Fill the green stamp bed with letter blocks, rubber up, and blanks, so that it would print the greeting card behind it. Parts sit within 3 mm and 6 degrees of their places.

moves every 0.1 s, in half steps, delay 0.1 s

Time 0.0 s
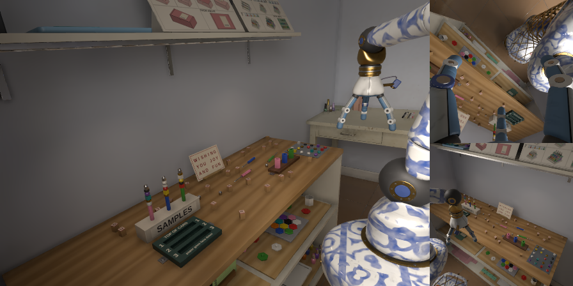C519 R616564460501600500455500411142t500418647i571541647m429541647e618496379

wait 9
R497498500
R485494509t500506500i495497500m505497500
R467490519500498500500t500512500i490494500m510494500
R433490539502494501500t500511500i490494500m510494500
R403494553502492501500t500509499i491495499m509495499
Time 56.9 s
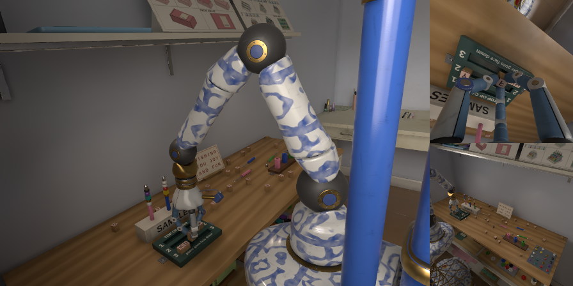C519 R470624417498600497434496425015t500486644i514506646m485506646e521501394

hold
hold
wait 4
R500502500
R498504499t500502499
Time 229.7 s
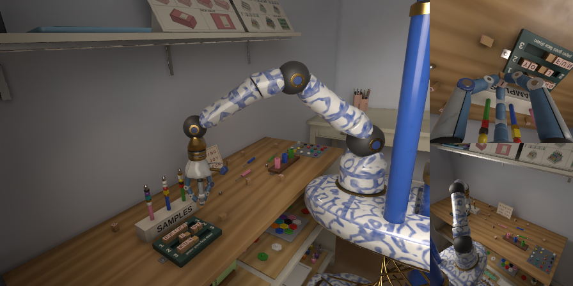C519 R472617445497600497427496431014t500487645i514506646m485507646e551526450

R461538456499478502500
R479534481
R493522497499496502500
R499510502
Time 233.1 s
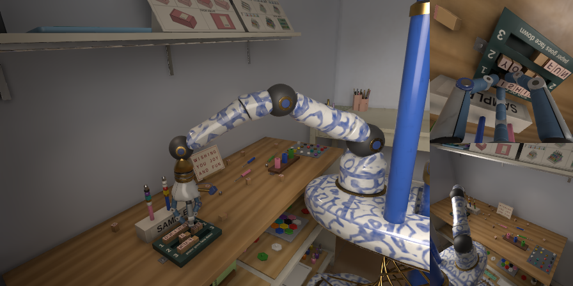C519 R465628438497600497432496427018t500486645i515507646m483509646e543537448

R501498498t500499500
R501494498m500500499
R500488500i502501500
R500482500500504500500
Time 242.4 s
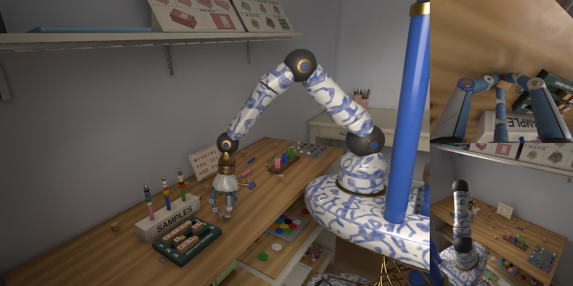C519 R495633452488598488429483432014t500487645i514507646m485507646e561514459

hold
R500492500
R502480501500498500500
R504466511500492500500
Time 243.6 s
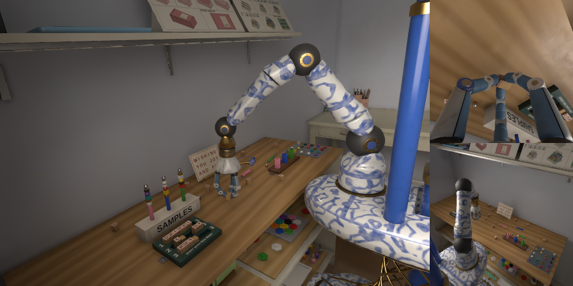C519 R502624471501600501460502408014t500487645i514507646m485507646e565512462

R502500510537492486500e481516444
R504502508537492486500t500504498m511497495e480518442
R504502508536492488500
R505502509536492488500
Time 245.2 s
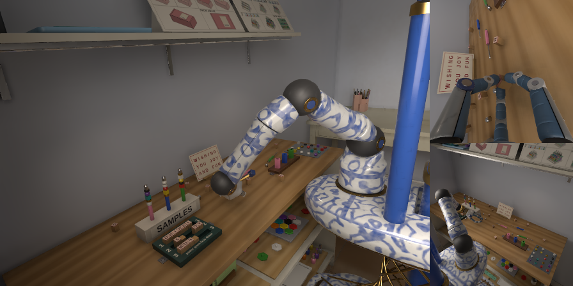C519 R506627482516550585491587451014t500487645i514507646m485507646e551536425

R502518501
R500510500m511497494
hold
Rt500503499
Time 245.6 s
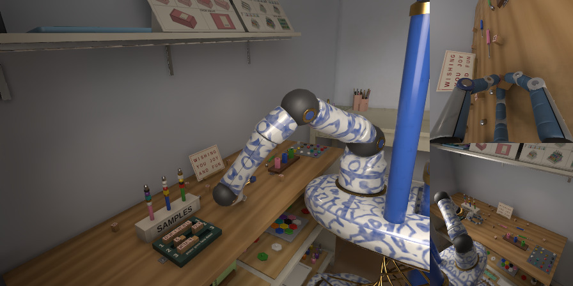C519 R506630483515546587493589454014t500487645i514507646m485507646e550539424

Rm511497495
R500500500
R500502500
R500506500
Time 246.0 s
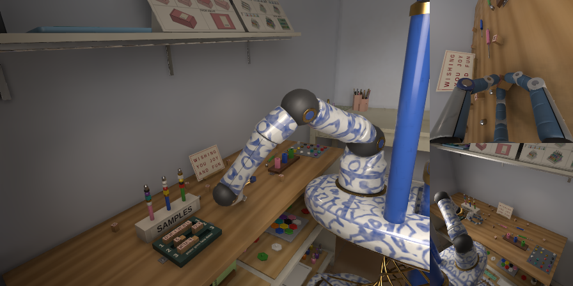C519 R506630482515547587493588454014t500487645i514507646m485507645e550539424

R500506500
R500506500
R502506501
R502506501
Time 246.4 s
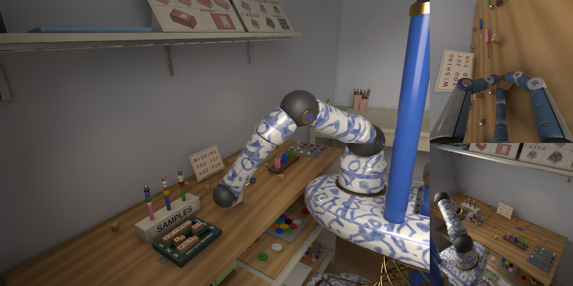C519 R506631482515547587493588454014t500487645i514507646m485507645e550540424

R500506500
R500506500t500504498
R500504500
R500498500
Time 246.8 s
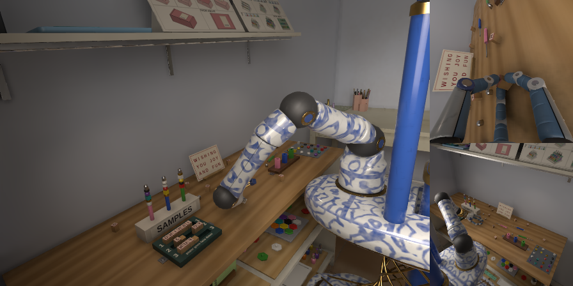C519 R506632482515547587492589454014t500487645i514507646m485507645e549540424

hold
hold
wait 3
Rt500502499i493499497m507498497
Rt500501500i499500500m501500500
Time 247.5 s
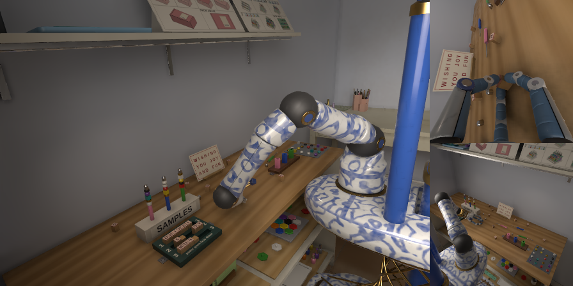C519 R506632482515547587493588454014t500487645i514507646m485507645e550540424

Rt500499500i501500500m499500500
Rt500498500i501501500m499501500
Rt500497500i501501500m499501500
Rt500497500i502501500m498502500
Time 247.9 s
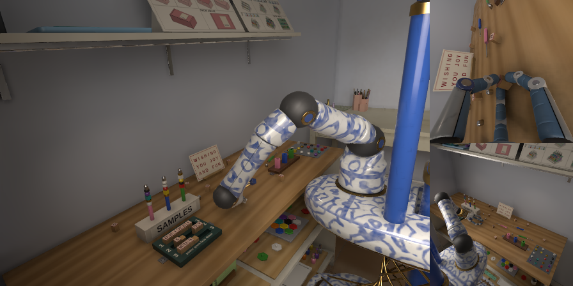C519 R506632482515547587493588454018t500485645i516507646m484508646e550540424

Rt500491501i507505500m493505500
Rt500488501i509507500m490507500
Rt500489501m493505501
Rm496503501
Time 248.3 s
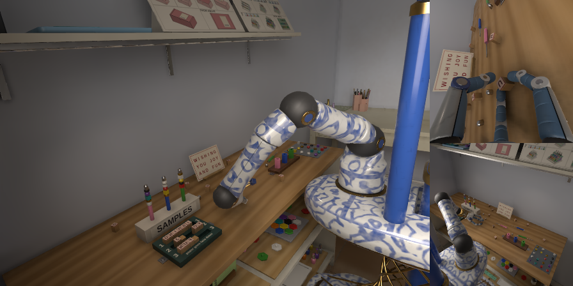C519 R506632482515547587493588454036t500475646i523512646m477513646e550540424

Rt500497500
Rm499501500
Rt500499500
hold
R500500497
R499496492
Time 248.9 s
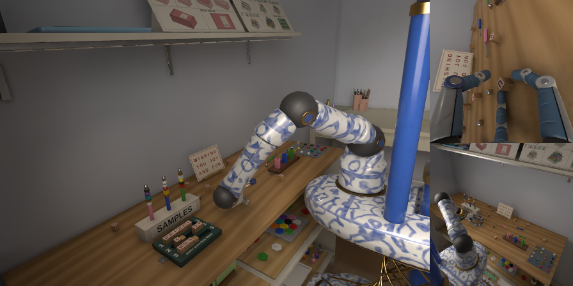C519 R506632482515547587493588454044t500470646i526515646m474515646e550540424

R500492484
R498486478
R495484471
R495484468
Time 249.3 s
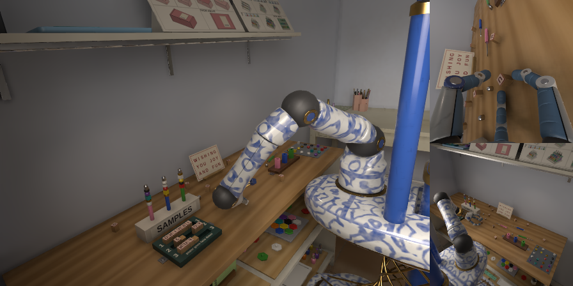C519 R505629478515547587493588454044t500470646i526515646m474515646e551539422

R495484471
R496486479
R497490485
hold
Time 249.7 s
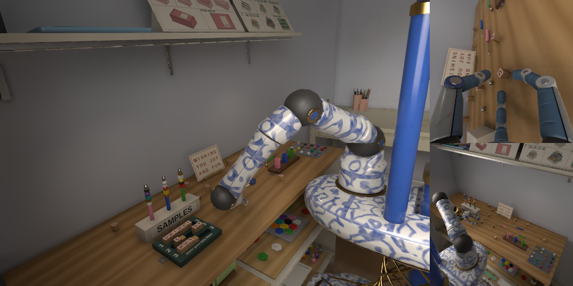C519 R504627473515547587492588454044t500470646i526515646m474515646e552538421

hold
hold
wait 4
R500492500t500504500i497498500m503498500
R500482500500502500500i496498500m504498500
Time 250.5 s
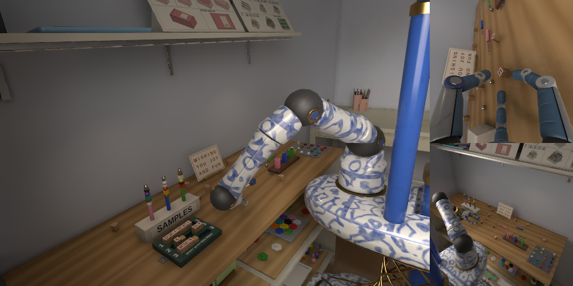C519 R504626473515547587493588454043t500471646i525514646m474515646e552538421

R502472501494508501500t500504500
R500468503487516503500t500504500i497498500m504498500
R498476506479530506500t500502499i497498499m503498499
R497488507471544510500t500501500i499499500m501499500
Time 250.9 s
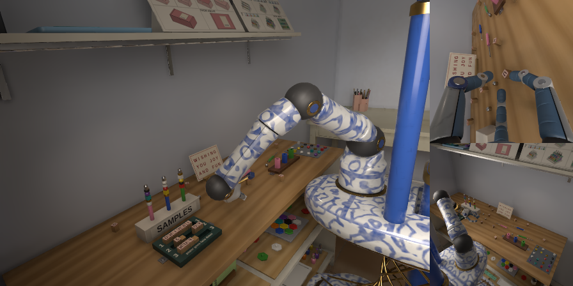C519 R505621473524554581485584448033t500476646i521512646m479512646e552534426

R497494510467550512500t500501499i498499499m502499499
R497494510467552515500t500504499i494497498m506497498
R500496510469552519500t500499500i500500501m500500501
R500496510471552523500t500502500i497498499m503498499
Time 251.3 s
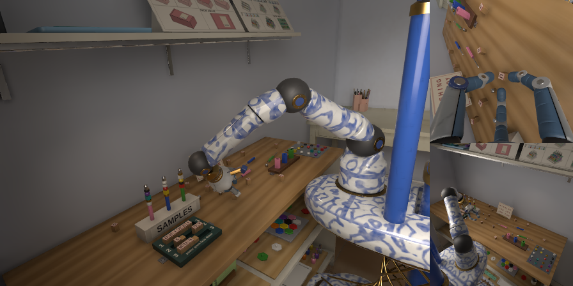C519 R505620474541573554455568442026t500478645i518510645m482510645e549532439

R501496511471552526500t500498501i503502501m497501501
R501496511475552528500i502501501m498501501
R502496510479552529500t500499501
R504496508481552531500
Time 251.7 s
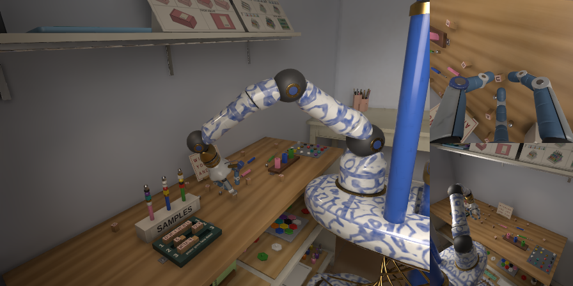C519 R505620475540589524424546455031t500476646i520511646m480511646e551525450

R504498508484552533500
R502498510487550536500e539456521
R504498508490550535500
R505498509492550535500
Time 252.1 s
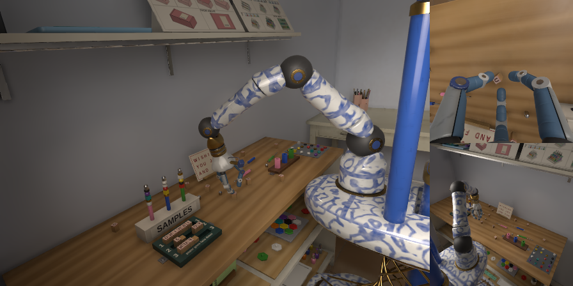C519 R505621476521598504404522484031t500477647i520512647m480512647e559516455

R506498518496548533500
R508498525499542530500
R507500529502528520500
R507502529502512510500
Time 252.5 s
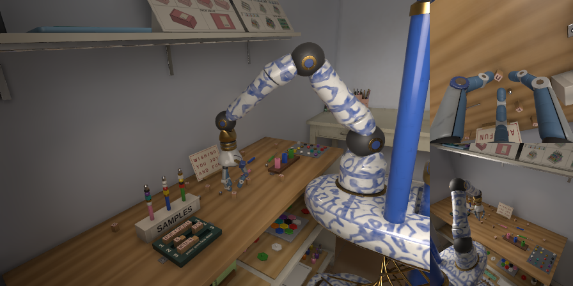C519 R506620480501600500401501513031t500477647i520512647m480512647e567510457

R505502517500504503500
R501500506
R500500500
hold
hold
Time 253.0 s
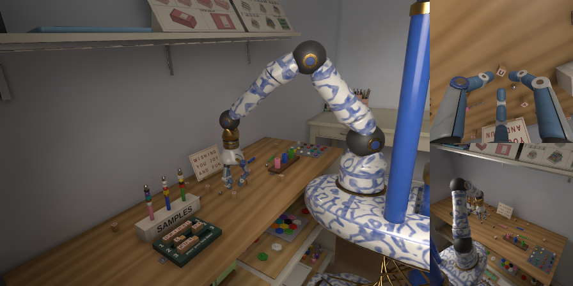C519 R506621483500600500401500514031t500477647i520512647m480512647e568509458

R503506500
R503516500
R503526500
R504532498
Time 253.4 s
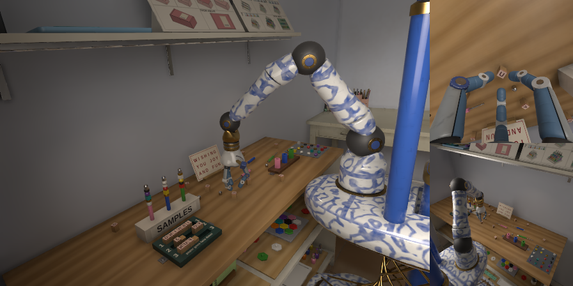C519 R507624483500600500401500514031t500477647i520512647m480512647e566510458

R503530500
R502524501
R502520501
R500514500
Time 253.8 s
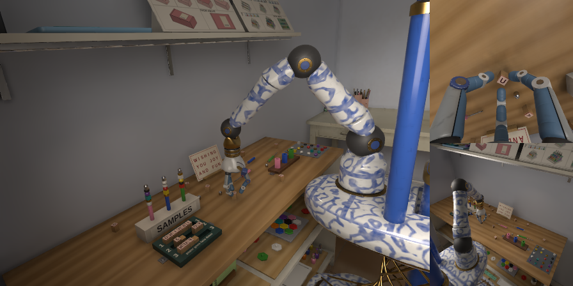C519 R507630483500600500401500514031t500477647i520512647m480512647e564512459

R500506500
hold
Rt500503500i497499500m503499500
Rt500508500i492496500m507496500
Rt500512500i489494500m511494500
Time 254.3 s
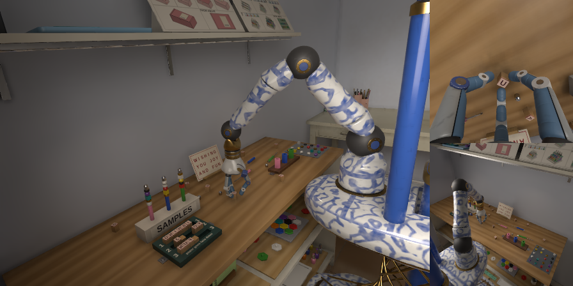C519 R507630483500600500401500514029t500478647i519511647m481511647e563513459

Rt500503499i495497498m505497498
Rt500504497i492496495m508496495
Rt500505496i489495493m511495493
hold
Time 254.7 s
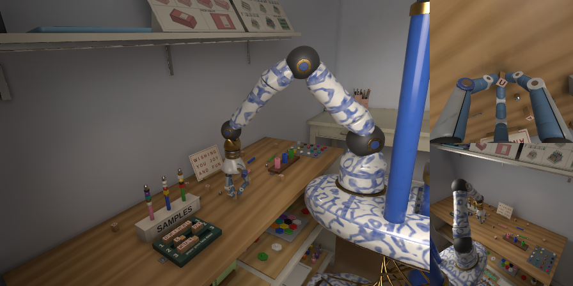C519 R507630483500600500401500514016t500485645i515507646m485507646e563513459

Rt500504498i490496495m510496495
hold
hold
R500492500
R498482499
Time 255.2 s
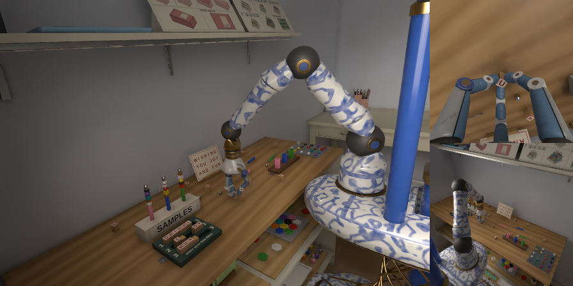C519 R507630483500600500401500514015t500486645i515507646m485507646e563512459

R495464493500510500500
R490450484500526500500
R475450461500552500500
R456460439500572500500
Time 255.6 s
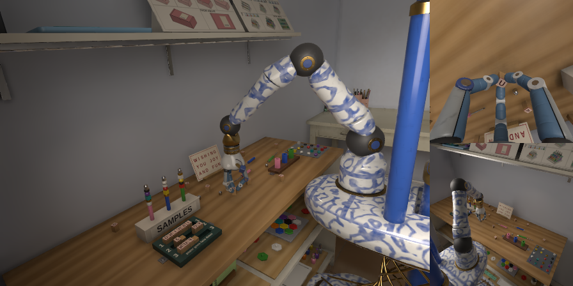C519 R506622480500600500404500527015t500486645i515507646m485507646e567510455

R445474422500584500500i490497495e483520438
R441484417500590500500e477528433
R439490413500592500500m510497495e474536433
R439494413500590503500
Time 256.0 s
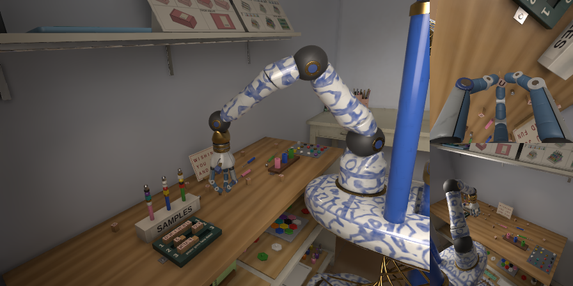C519 R494617464500600501437499577015t500486645i514507645m485507646e562516442

R439496413500590503500
R439498413502590501500
R439500413500592500500
R439502413500590500500
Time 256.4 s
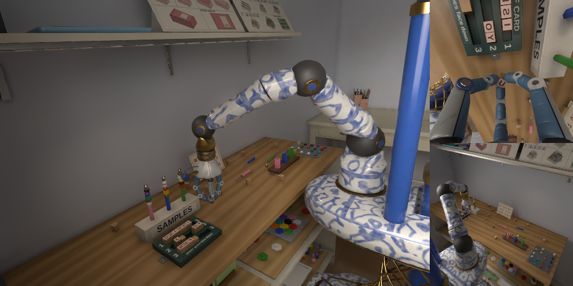C519 R481616446500600503496497600015t500486645i514507645m485507645e556527430

R441506417499590502500
R446514420500584503500
R460526442502564501500
R475534467500540500500
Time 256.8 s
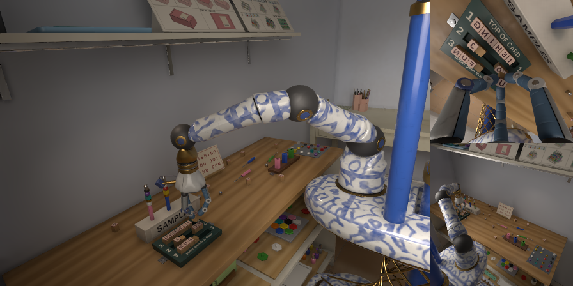C519 R469618429501600503555496584015t500486645i514507645m485507645e548542424

R489530488499520502500
R495518496
R500508500m511498496
hold
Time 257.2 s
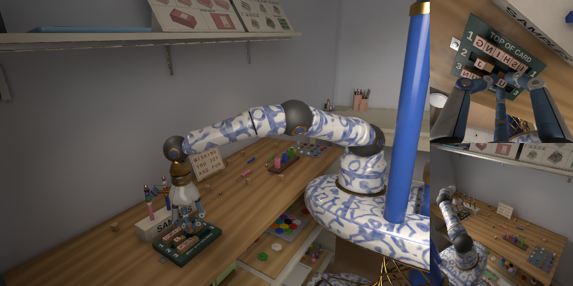C519 R467624426502600503565497576015t500486645i514507645m485507645e546546424

hold
R500500500i489497495m511497495
hold
hold
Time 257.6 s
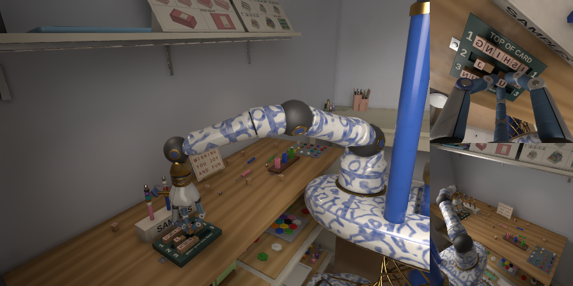C519 R467624427501600503565497576015t500486644i515507645m485507646e546546424

Ri489498495
hold
hold
R502500501498502499500t500503499
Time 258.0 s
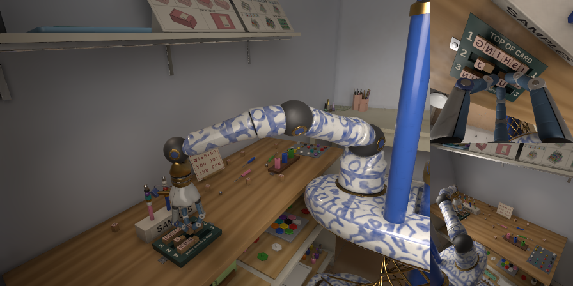C519 R467624427501600503565497576015t500486644i514507646m485507646e546546424

R500502503500504497500
R501504506501506496500
R502506507503506497500
R502508507501506498500
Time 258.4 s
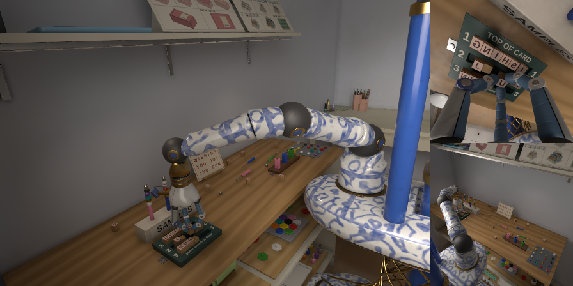C519 R467625428504600503568495574015t500486645i514507646m485507646e545547425

R502510504501504498500
R500510503
R502510501
R503508503
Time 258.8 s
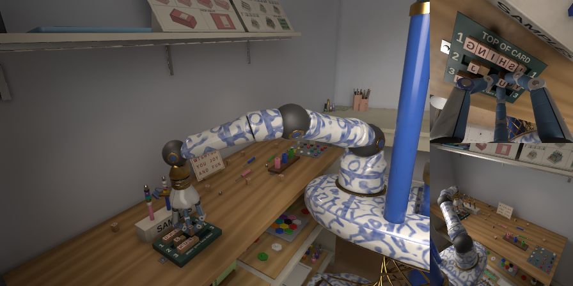C519 R468627428505600504569494572015t500486645i514507646m485507646e545548425

R503508503
R503504503
hold
hold
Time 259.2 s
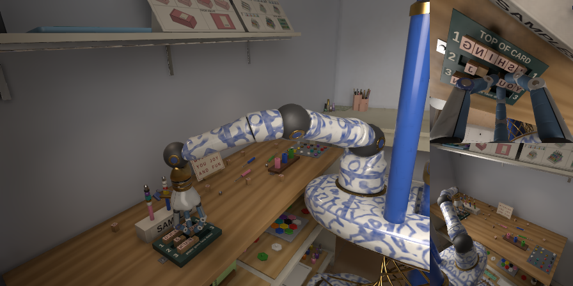C519 R468628429504600504569494572015t500486645i515507646m485507646e545548425

hold
Rt500502500i494499498m506498498
Rt500499500i499500500m501500500
R500496500i501500500m499501500
R500488500t500499500i501501500
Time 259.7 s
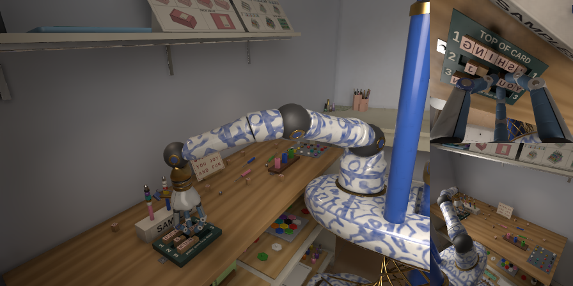C519 R468628429504600504569494572017t500485645i516507646m484508646e545548425

R505472509
R514454524e516468500
R530448549499502502500t500496500i503502500m497502500
R546456580499504502500m496502500
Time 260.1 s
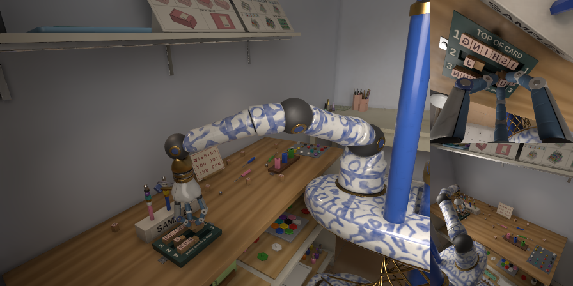C519 R471620434504600503569495572019t500484645i517508646m484509646e549541425

R557468605499504502500t500496500m497502500
R564476615500504503500t500496501i502502500
R565484617t500496501m499501500
R567488618502504501500e528452533
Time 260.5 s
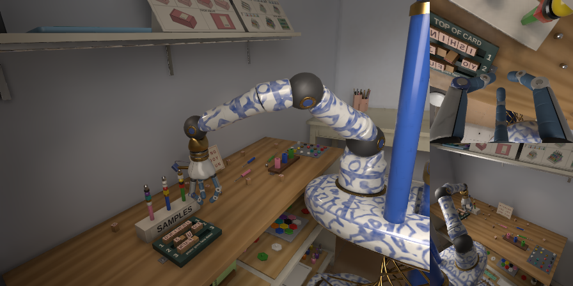C519 R484615456502600502571497570028t500479646i520510646m481510646e556526431

R566490620t500498501m499501501e522460536
R565492617500504500500e520462542
R564492618500504503500e516466547
R564494618500504503500i500501501
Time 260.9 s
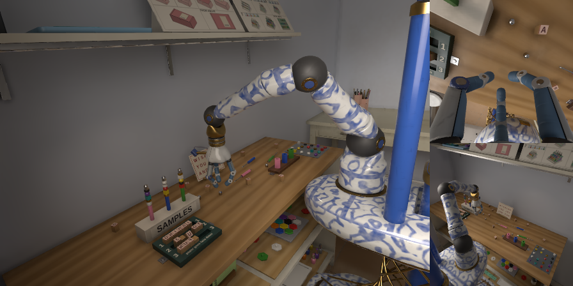C519 R498613480500600502573499568031t500477647i520511646m479511647e561517439

R565496617502504501500
R565496617502504501500
R565496617
R567496618500504503500
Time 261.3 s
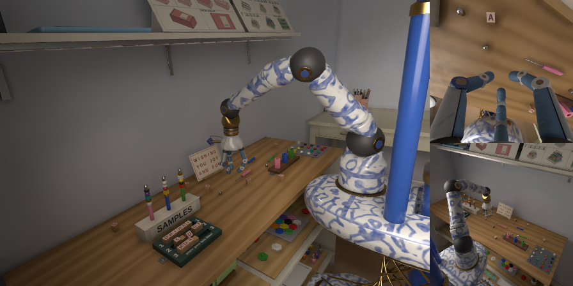C519 R511612504499600502575500567031t500477647i520512647m479511647e563513451

R565498617
R565498617500504503500
R565500617502504501500e494508562
R565500617502504501500e491512565
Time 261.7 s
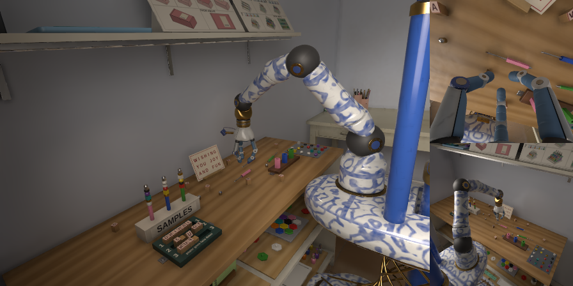C519 R525612529497600501576502565031t500477647i520512647m479511647e564512465

R565500617502504501500e495516570
R567502618500504503500e497518577
R565502617
R564502615500504503500
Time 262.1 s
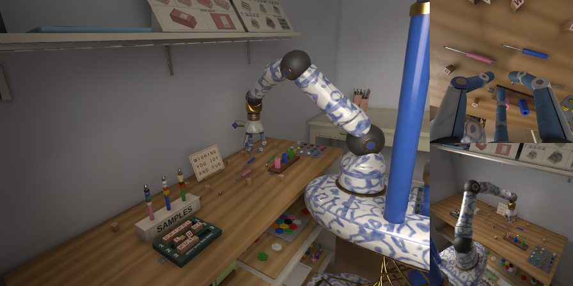C519 R539613553495600501578503563031t500477647i520512647m479511647e563516481

R565504617
R565504617503504503500
R565506617503504503500
R565506617502504504500
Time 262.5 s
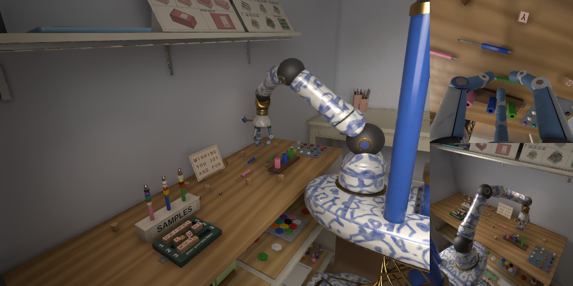C519 R553614577494600501580504560031t500477647i520512647m479511647e566524500

R565510617
R565512617502502504500e536568596
R562516614502504504500e546576596
R559522612e560586595
